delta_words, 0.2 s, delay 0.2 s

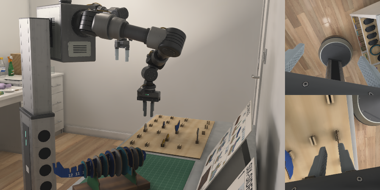R 41 416 1562, 1 100 0, -96 0 30, 24. L -131 183 2067, 0 100 0, 59 0 -81, 110. Base. Camera 515, 1 20 98, 100 -3 0

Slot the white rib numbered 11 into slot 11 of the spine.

R left 8 down 24 away 17 cw 1 L right 0 B500500500
